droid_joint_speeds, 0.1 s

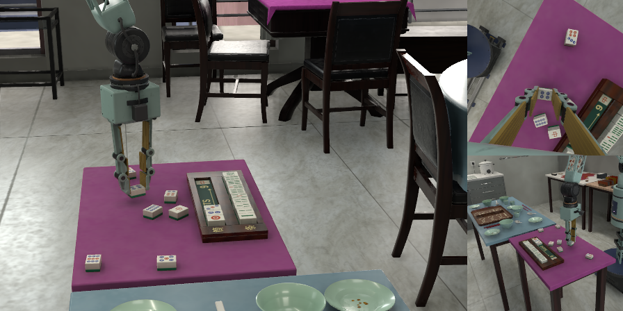R joints -42 50 106 -1 23 -96, 593 506 55, 1 0 -100, 66 75 1, 37. Torso joints 161. Base. Camera 1344 -1051 736, -29 90 -34, 95 31 0

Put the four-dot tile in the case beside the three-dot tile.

[0.10, 0.02, -0.30, -0.01, 0.35, 0.17, 0.84, 0.000, 0.000, 0.000, 0.00]
